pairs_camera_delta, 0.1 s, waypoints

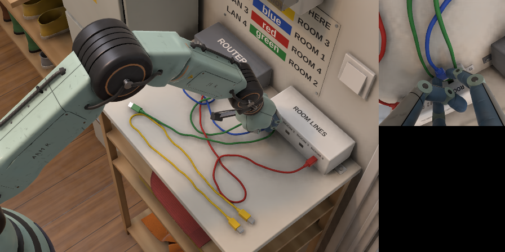R 182 -1 1358, 31 32 90, 40 -90 19, 21, tips 0 28 102, 11 10 148, -12 -3 146. Base. Camera 1149, 0 -58 -82

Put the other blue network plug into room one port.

position x=+0 y=+0 z=+0 rotation rx=-0.1 ry=-0.1 rz=+0.0 grip=-15 thumb thumb_x=+0 thumb_y=+0 thumb_z=+0 index index_x=-9 index_y=-5 index_z=-4 middle middle_x=+8 middle_y=+4 middle_z=-2 | base forward=+0 left=-1 turn_left=+0.0
